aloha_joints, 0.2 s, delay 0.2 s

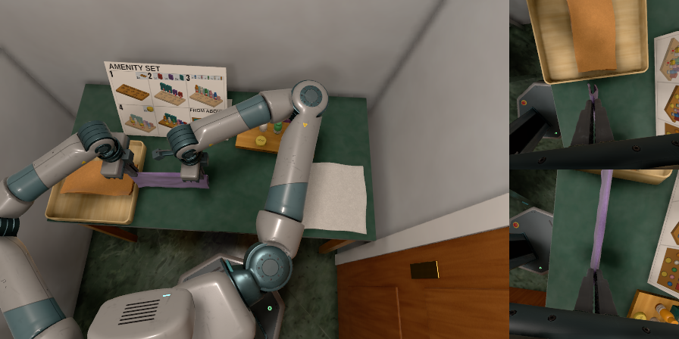R joints 101 49 -90 134 -80 91 28, 435 -209 174, 0 0 -100, 84 -54 0, 4. L joints 91 13 -81 99 -87 99 144, 554 -23 174, 0 0 -100, 84 -54 0, 4. Torso joints 630. Base. Camera 53 -192 1161, 29 -17 -94, -50 -86 0
[1.595, 0.235, -1.414, 1.733, -1.525, 1.726, 2.505, 0.03, 1.764, 0.853, -1.576, 2.344, -1.388, 1.582, 0.492, 0.03, 0.630, 0.000, 0.000, 0.000]

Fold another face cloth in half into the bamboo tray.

[1.645, 0.234, -1.422, 1.719, -1.475, 1.725, 2.500, 0.03, 1.812, 0.849, -1.567, 2.328, -1.330, 1.597, 0.482, 0.03, 0.632, 0.000, 0.000, 0.000]
